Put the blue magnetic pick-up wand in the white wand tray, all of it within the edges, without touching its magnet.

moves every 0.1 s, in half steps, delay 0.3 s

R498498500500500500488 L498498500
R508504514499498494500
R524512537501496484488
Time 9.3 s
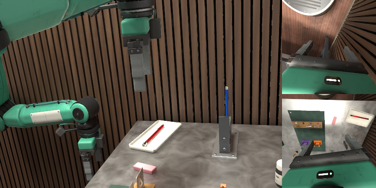C518 R497543407500600500512500599110e451498327 L446639486499600500511500599110e361594522

R538520559501496474500
R552526574500494467488
R559530583498494463500
R560530584499494461489
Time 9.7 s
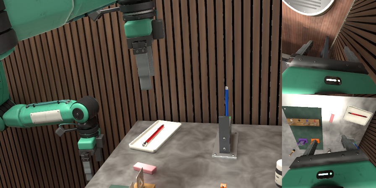C518 R500545412507600500510500600086e452499329 L446639486499600500511500599110e361594522

R561532582501492462500
R561534580501492462488
R563538578501492460500
R564542576501492460489
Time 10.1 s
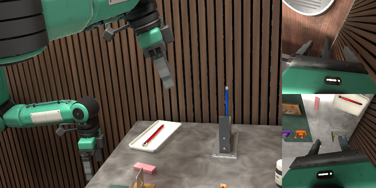C518 R513552429532595499505499600063e457500343 L446639486499600500511500599110e362594522

R565548568501492462500
R564552562501494462500
R560554549500494464500
R549552533499494469500
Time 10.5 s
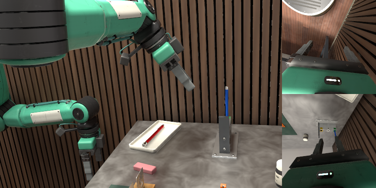C518 R527561445557582502499499600040e460505357 L446639486499600500511500599110e361594522

R534538514500496478500
R518522503502498488500
R504506499501498494500
R498500498
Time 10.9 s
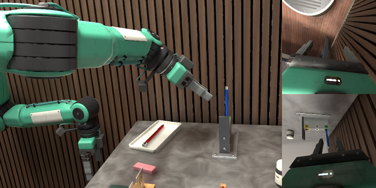C518 R539572454574568504495500600040e460513370 L446639486499600500511500599110e361594522

hold
hold
hold
hold
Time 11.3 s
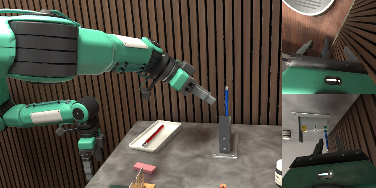C518 R541574455576564505494500600040e460515371 L446639486499600500511500599110e361594522

R496496497
R497496495
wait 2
R500498498500500500493
R516508491
R531518483502502500487
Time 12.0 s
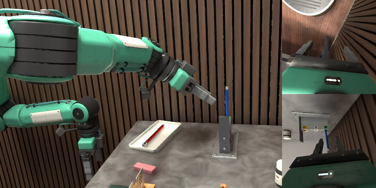C518 R541574454576565505494500600040e460515371 L446639486499600500511500599110e361594522

R537524484
R534522490500500498494
R523516494
R513510498
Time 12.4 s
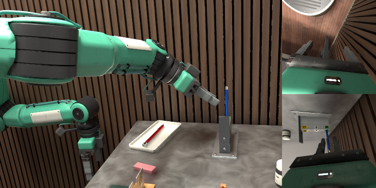C518 R544576453576565504494500600026e459516371 L446639486499600500511500599110e361594522

R504504499
hold
hold
R498496498500500500480
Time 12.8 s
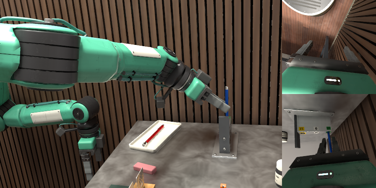C518 R550580452577564504494500600020e459519374 L446639486499600500511500599110e361594522

hold
hold
hold
hold
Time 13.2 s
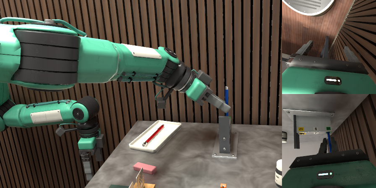C518 R551581452576564504494500600007e459519375 L446639486499600500511500599110e361594522

hold
R496488497
R498476498
R498458498
R496442499
R496428497
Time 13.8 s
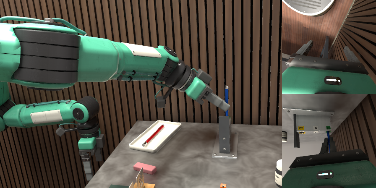C518 R550579452577564504494500600006e459519375 L446639486499600500511500599110e361594522

R494426499502502502500e502470486
R478438500511512508500e502480488
R457456503524524514500
R445474503535538520500
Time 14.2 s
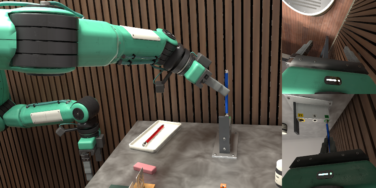C518 R550567452576564505494500600006e460512372 L446639486499600500511500599110e361594522

R438490503544546528500
R436502505547548531500
R438508503547548531500
R438514503547550531500
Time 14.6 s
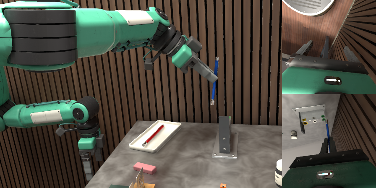C518 R541559452569572503516481597006e460510369 L446639486499600500511500599110e361595522

R440518504547550531500
R442520504546548528500
R445524503546548528500
R447528503547550531500
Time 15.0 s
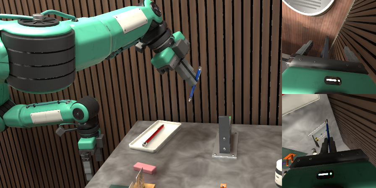C518 R529561454553584509555458572006e459516366 L446639486499600500511500599110e361595522

R451532502547550531500e474576477
R455534504547548531500
R457538503548548529500
R461542501548548529500
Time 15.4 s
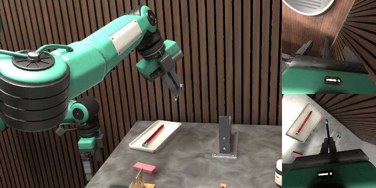C518 R517567455540589522584455531006e456528360 L446639486499600500511500599110e361595522

R465548500548548529500
R471552501547548531500
R476558500546548528500
R482564499535536520500
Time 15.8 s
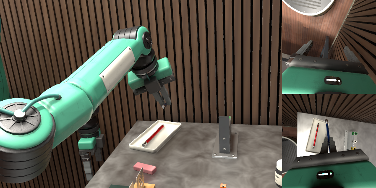C518 R509576456532586540595472485006e448545355 L446639486499600500511500599110e361594522

R486562498522522512500
R492540499509510506500
R496520499
R498506500500500500500
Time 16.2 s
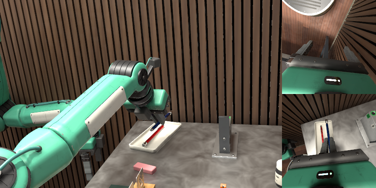C518 R505589456531578555588498453006e436562351 L446639486499600500511500599110e361594522

hold
hold
hold
hold
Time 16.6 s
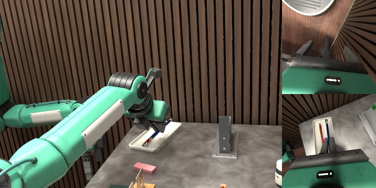C518 R504594456531577556587500450006e433566351 L446639486499600500511500599110e362594522

hold
R498498502
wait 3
R499508506
R498518510500498498500
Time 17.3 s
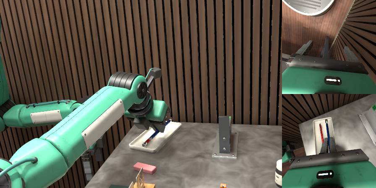C518 R504594456531577556587500450006e433566351 L446639486499600500511500599110e362594522

R498524510
R499520504
R498514500
R498508500
R498504500
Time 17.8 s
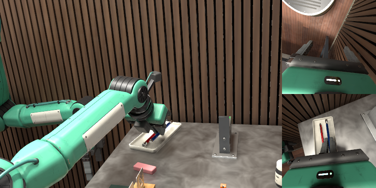C518 R504597458531577556587500451006e432567353 L446639486499600500511500599110e362594522

hold
hold
hold
R498498498500500500510
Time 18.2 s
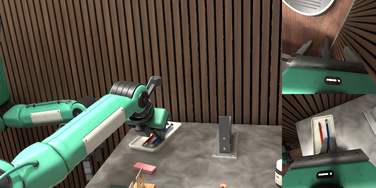C518 R504600458531577556587500451006e432568353 L446639486499600500511500599110e362594522

R498498498500500500508
hold
hold
R498490500
R498478500
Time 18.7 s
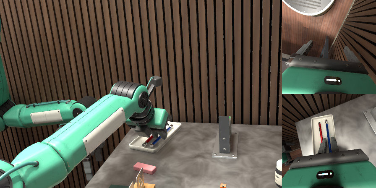C518 R504600458531577556587500451014e432568353 L446639486499600500511500599110e362594522

R496450497500500500506
R495418493
R495398491500500500540
R494396489e523468494
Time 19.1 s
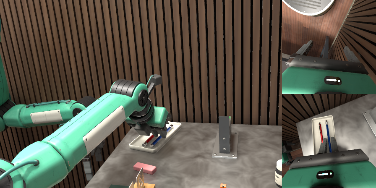C518 R504598458531577556587500451014e432567353 L446639486499600500511500599110e362594522

R493420491
R495460495
hold
R498498500
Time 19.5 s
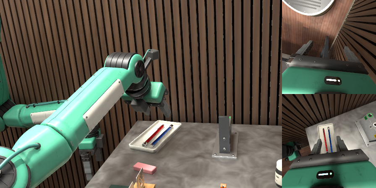C518 R504579456531577556587500451059e437561351 L446639486499600500511500599110e362594522

hold
hold
hold
hold
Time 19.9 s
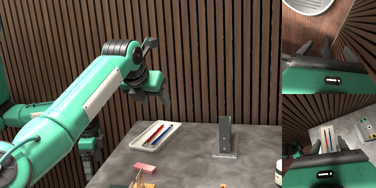C518 R503574456531577556587500451059e438559351 L446639486499600500511500599110e361594522

hold
hold
hold
hold
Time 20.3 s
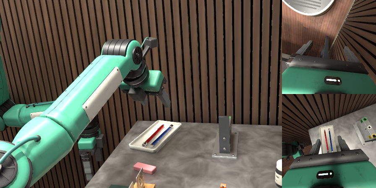C518 R503574456531577556587500451059e438559351 L446639486499600500511500599110e361594522

hold
hold
hold
hold
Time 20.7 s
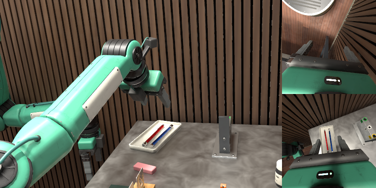C518 R503574456531577556587500451059e438559351 L446639486499600500511500599110e361594522

done
